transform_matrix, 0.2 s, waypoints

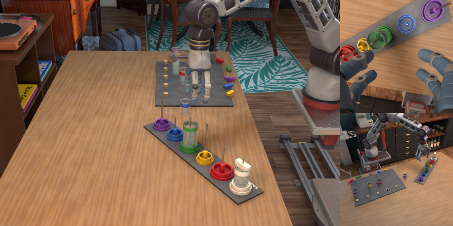R 851 364 171, 2 10 -100, 16 -98 -9, 69, tips 19 -42 146, 18 42 146, -18 42 146, -18 -42 146. Base. Camera 943 1578 772, -1 -88 -48, -100 0 1
matrix: 0.987 0.159 0.023 0.851 0.156 -0.983 0.097 0.364 0.038 -0.092 -0.995 0.171; gripper: 0.069; thumb: 0.019 -0.042 0.146; index: 0.018 0.042 0.146; middle: -0.018 0.042 0.146; ring: -0.018 -0.042 0.146
base: 0.000 0.000 0.000

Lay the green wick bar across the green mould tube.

matrix: 0.979 0.202 -0.004 0.836 0.200 -0.968 0.152 0.312 0.027 -0.150 -0.988 0.176; gripper: 0.070; index: 0.018 0.043 0.146; ring: -0.018 -0.043 0.146
